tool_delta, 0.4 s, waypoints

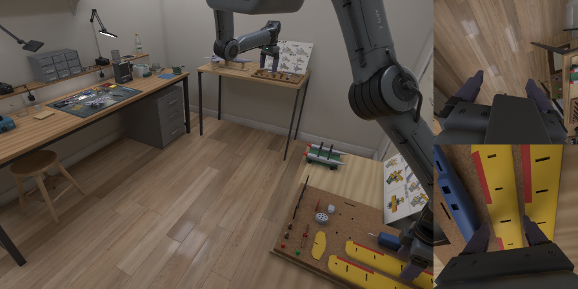R 545 654 393, 0 100 0, -49 0 -87, 70. L 299 390 1409, 0 100 0, 50 0 -86, 94. Base. Camera 1534, 1 55 84, 100 -1 0

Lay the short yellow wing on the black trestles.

R500500518 L500500500 B500500500
